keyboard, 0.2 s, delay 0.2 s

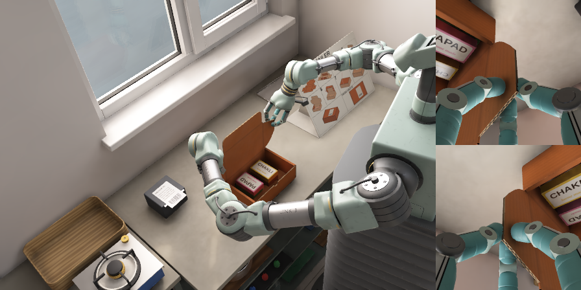R 71 1099 1223, -42 91 -1, -38 -18 -91, 7, tips 0 -12 147, 10 6 147, -9 5 148. L -154 1099 1002, 1 91 42, -91 18 -36, 9, tips 0 12 147, 11 -6 148, -11 -7 147. Base. Camera 1291, -9 70 71, 99 13 0

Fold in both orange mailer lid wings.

R> d3 s6 k3 e8 x7 index -5 -3 -1 middle 2 -2 -2 L> d6 s3 q7 l3 x9 thumb 0 -1 0 middle 3 1 0
